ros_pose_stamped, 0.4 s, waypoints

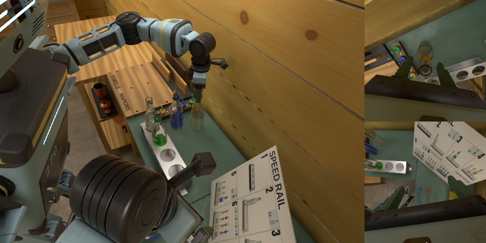R 451 -262 1188, 34 25 -91, 60 -80 0, 110. L 580 235 1042, 1 0 -100, -27 -96 0, 61. Base. Camera 429 -407 1578, 9 68 -73, 99 -12 1
right_pose: {position: {x: 0.4510, y: -0.2616, z: 1.1875}, orientation: {x: -0.927, y: -0.306, z: -0.206, w: 0.067}}
right_gripper: {position: 0.1100}
left_pose: {position: {x: 0.5799, y: 0.2354, z: 1.0418}, orientation: {x: -0.991, y: 0.134, z: -0.006, w: 0.001}}
left_gripper: {position: 0.0607}
base: {forward: 0.0000, left: 0.0000, turn_left: 0.000}

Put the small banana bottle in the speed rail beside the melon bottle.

right_pose: {position: {x: 0.4508, y: -0.2612, z: 1.1879}, orientation: {x: -0.927, y: -0.306, z: -0.206, w: 0.067}}
left_pose: {position: {x: 0.5793, y: 0.2341, z: 1.0454}, orientation: {x: -0.991, y: 0.134, z: -0.007, w: 0.001}}
left_gripper: {position: 0.0207}
base: {forward: 0.0002, left: -0.0007, turn_left: 0.000}
